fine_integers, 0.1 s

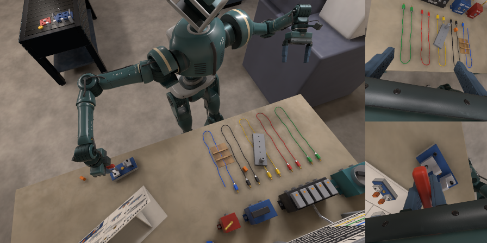R 218 -663 143, 1 0 -100, -91 42 -1, 16. L 343 339 321, 58 -45 -68, -42 -88 23, 110. Base. Camera 667 -466 1025, -45 22 -87, 56 83 -7
21798,-66278,14343,-16848,26471,-70,1579,34329,33906,32129,25369,-4466,9986,11000,0,0,0

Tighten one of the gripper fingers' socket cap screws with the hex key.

21663,-66260,14344,-9919,29692,-59,15,34314,33912,32124,25367,-4465,9987,11000,-22,-14,-1
